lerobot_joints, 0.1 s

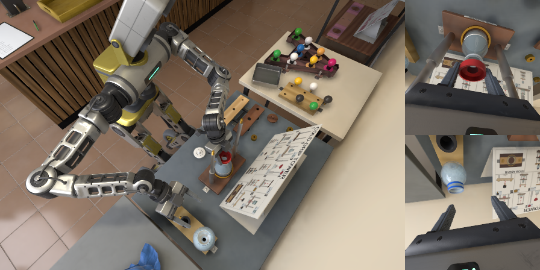R joints 95 92 -101 123 52 -44 46, 477 -382 928, 77 2 -63, -3 100 0, 83. L joints 72 -8 -70 74 48 -96 58, 486 -120 879, 33 -8 -94, 24 97 0, 56. Torso joints 335. Base. Camera 586 -487 1729, -23 43 -87, 90 44 -2
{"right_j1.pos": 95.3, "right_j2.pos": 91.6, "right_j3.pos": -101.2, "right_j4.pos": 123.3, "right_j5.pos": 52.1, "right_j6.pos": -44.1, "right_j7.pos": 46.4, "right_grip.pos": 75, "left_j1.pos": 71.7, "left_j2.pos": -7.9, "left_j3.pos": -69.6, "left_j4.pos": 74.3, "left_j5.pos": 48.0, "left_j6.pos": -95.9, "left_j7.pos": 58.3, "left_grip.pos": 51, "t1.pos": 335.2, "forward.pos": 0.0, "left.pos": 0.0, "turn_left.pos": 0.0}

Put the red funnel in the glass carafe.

{"right_j1.pos": 95.3, "right_j2.pos": 91.6, "right_j3.pos": -101.2, "right_j4.pos": 123.3, "right_j5.pos": 52.1, "right_j6.pos": -44.1, "right_j7.pos": 46.4, "right_grip.pos": 75, "left_j1.pos": 71.0, "left_j2.pos": -7.8, "left_j3.pos": -70.0, "left_j4.pos": 74.3, "left_j5.pos": 47.4, "left_j6.pos": -95.1, "left_j7.pos": 58.4, "left_grip.pos": 42, "t1.pos": 335.2, "forward.pos": 0.0, "left.pos": 0.0, "turn_left.pos": 0.0}
